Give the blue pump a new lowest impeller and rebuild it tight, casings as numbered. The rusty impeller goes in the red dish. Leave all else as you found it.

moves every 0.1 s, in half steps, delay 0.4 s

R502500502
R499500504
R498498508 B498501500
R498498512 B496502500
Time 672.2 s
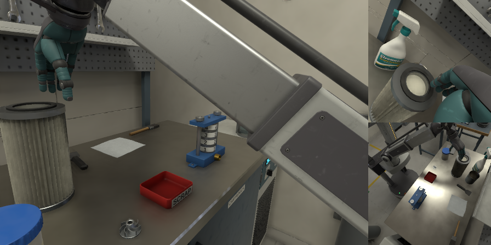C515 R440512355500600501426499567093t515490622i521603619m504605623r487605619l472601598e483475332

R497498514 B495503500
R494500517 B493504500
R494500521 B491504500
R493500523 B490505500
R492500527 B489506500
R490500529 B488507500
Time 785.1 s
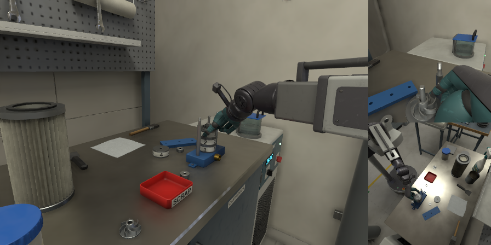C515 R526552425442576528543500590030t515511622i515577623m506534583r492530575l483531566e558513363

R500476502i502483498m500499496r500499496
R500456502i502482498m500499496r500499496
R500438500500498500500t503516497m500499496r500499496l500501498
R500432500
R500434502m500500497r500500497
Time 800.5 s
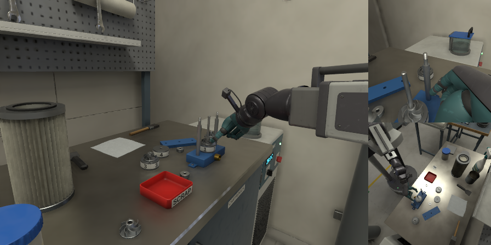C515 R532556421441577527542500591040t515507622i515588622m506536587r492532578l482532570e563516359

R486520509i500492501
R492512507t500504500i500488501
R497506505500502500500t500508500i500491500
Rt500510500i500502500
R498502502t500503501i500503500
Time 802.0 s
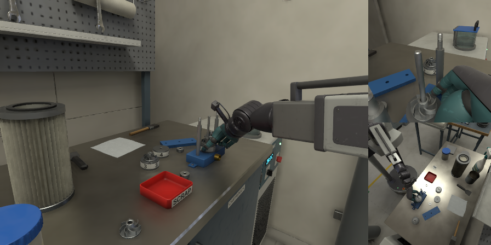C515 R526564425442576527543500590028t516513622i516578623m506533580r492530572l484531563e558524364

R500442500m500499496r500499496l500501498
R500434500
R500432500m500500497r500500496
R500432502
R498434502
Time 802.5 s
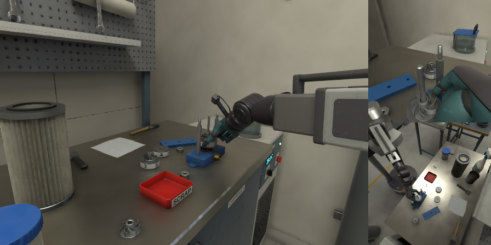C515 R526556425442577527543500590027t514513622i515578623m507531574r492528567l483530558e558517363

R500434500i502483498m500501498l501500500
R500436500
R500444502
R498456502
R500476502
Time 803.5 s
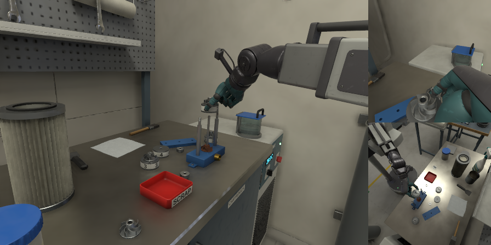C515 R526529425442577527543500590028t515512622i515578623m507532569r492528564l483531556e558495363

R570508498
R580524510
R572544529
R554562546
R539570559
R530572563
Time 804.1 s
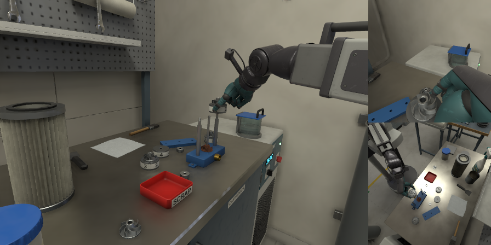C515 R538531424442576528543500590028t515512622i515578623m507532569r492528564l483531556e570497362

R526574563
R524574562500500500500
R524572562
R523570558
R517560544
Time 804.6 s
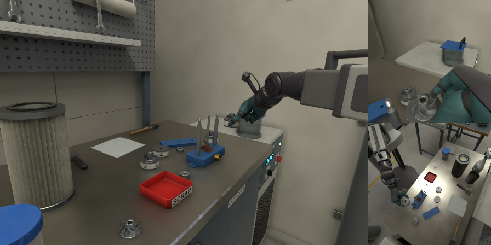C515 R550548438442576527543500590028t515512622i515578623m507532569r492528564l483531556e578512376

R512546531
R507536516
R501528506
R500518500
R498510500t501514498i501487499
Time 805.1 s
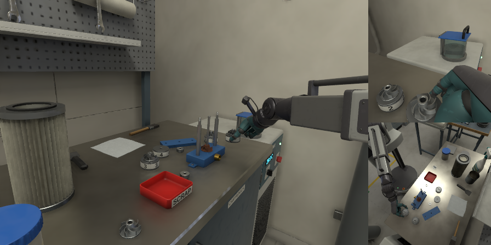C515 R556566452441576527542500591028t515512622i515578623m507532569r492528564l483531556e582526389

Rt500505500i500496500r500500499
R498502500500498500500t499500500i500501500r500500501
Rt499499500r499500500
Rr500500499
Rt499499500i501500500r500500499
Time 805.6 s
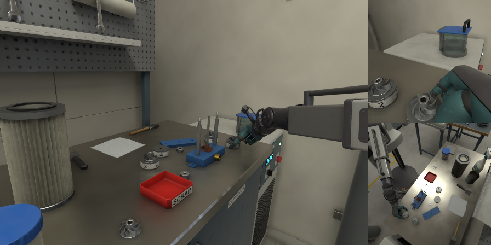C515 R556572453441576527543500591028t515512622i515578623m507532569r492528564l483531556e582530390

Rt500497500i500502500
Rt500493499i500508499m500501505r500500503l500499503
Rt500495499i500509499m500502509r500500505l499500505
Rt500498500i500505500m500502509r499502508l499501510
Rt500502500m499503509r499501506l499501507
R500496502t500502500m499502508l500501503
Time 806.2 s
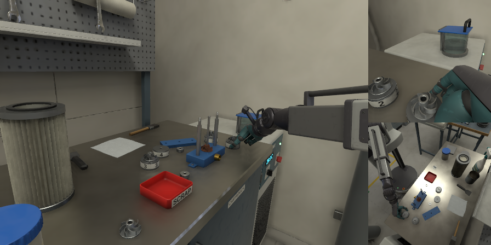C515 R556572453441576527542500591033t515509623i515582623m507532570r492528565l483531557e582531390

R502478500i500499500m499502507r500501503l500501502
R507458495t500501500i500498500r500502504l500501506
R525448479497500495500t500503500i500495500
R541446462496500491500i500493500
R533450441494500489500t500503500
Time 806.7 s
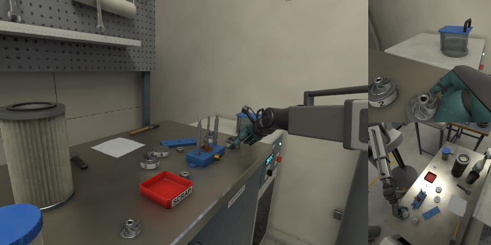C515 R556571453441576527542500591040t515507622i515589622m506536584r492529574l482531565e583529390

R510460424495500487500
R474476417495500487500t500502500
R445490421495500487500
R422498433493500486500t500502500
R411500445492500488500t500503500
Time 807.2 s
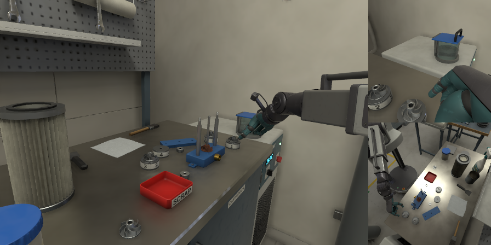C515 R564558443446581524542500591034t515510622i515581622m506536586r492531578l482532571e586516378

R406500460494500489500t500502500
R406500470494500489500
R422498482496500491500
R445500489497498495500
R472500496
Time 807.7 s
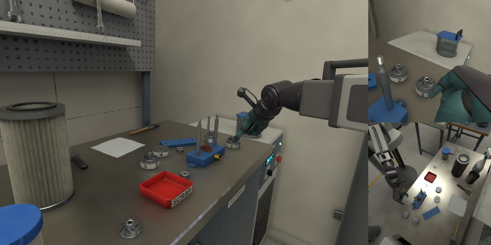C515 R547556425456588520543500590030t515513622i515581622m506536586r492531578l482532571e567511365

R490500500498500500500
hold
hold
R492516507
R483530515
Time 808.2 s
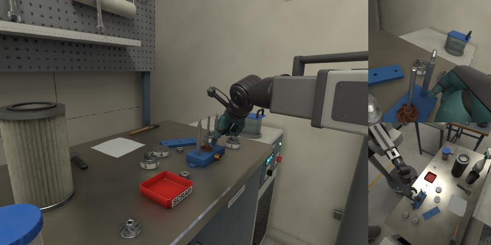C515 R532556421462591518542500591030t515514622i515581622m506536586r492531578l482532571e555510364

R478536518
R478534516
R481532514
R485526513
R492514509
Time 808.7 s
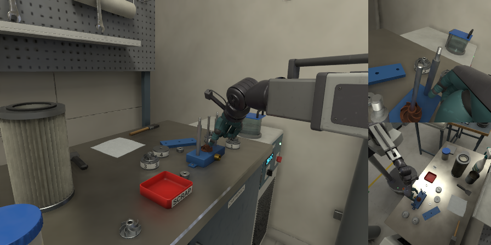C515 R530560422462591518542500591030t515514622i515581622m506536586r492531578l482532571e552514366

hold
Rt500502500i500494500
Rt500506500i500491500
Rt500509500i500488500
Rt500511500i500489500
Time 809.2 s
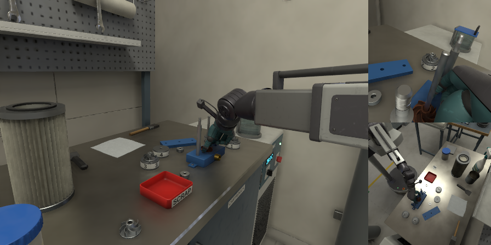C515 R526566425461591518542500591030t515514622i515581622m506536586r492531578l482532571e549518369

Ri500495500
Rt499503499
Rt501519494i503479495m500499497r500499496l501500497
Rt502534487i505464488m501498496l502499496
Rt503538484i506460484m501498496r500499496
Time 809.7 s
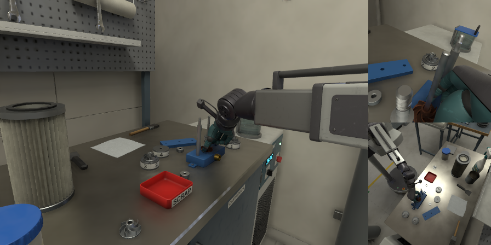C515 R526566425461591518542501591020t516519622i515571623m506536586r492531578l482532571e549518369

Rt503541482i506458482m500498496r500499496l502499496
Rm500498496r500499496l501499496
Rt504540482i506458482m500499496r500499496l501499496
Rm500499496r500499496l501499496
Rm500499496r500499496l501500497
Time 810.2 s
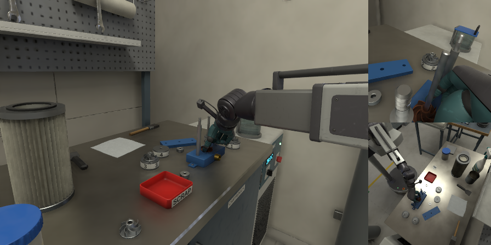C515 R526566425461591518542500591016t516521621i517569623m507534582r492530574l483531566e549518369

Rm500499496r500499496l501500497
R500498502m500499496r500499496
R500492502m500499496r500499496l500501498
R500484500t504537485i506460485m500500496r500500496
R500474500t505538484i507459484l500501499
R502468500t506540482i508457482m500501498
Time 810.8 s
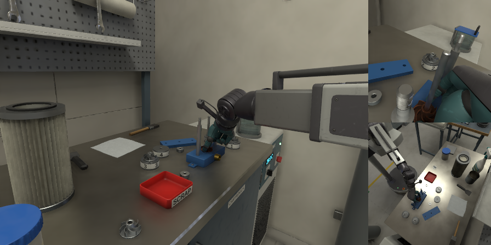C515 R526566425461591518542500591015t516521622i516570623m507532575r492528568l484530559e549518369

R502466500r500501498
R502462500i508457482
R502462498
R502464498
R502466500
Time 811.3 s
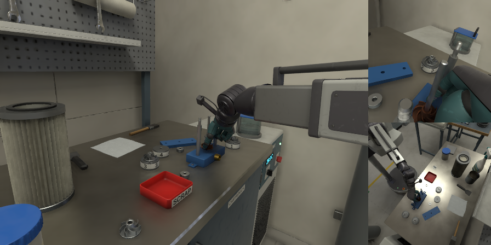C515 R526562425462591518542500591015t515521622i515570623m507532570r492528565l483531557e549514369

R502468500
R502468500
R502468500
R502468500
R502468498
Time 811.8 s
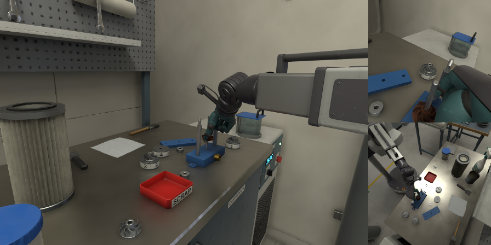C515 R526554425462591518543500591015t515521622i515570623m507533570r492529564l483531557e549508368

R502468498
R502470500
R502468500
R502468500
R502468500
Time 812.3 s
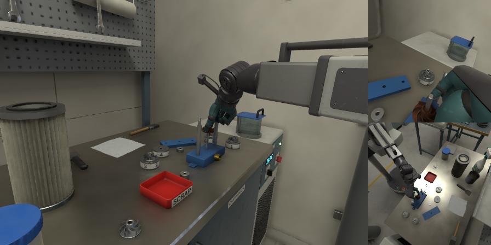C515 R526547425462591518543500590015t515521622i515570623m507533570r492529564l483531557e549502368

R502468500
R502468498
R502468498
R500468500
R500466500
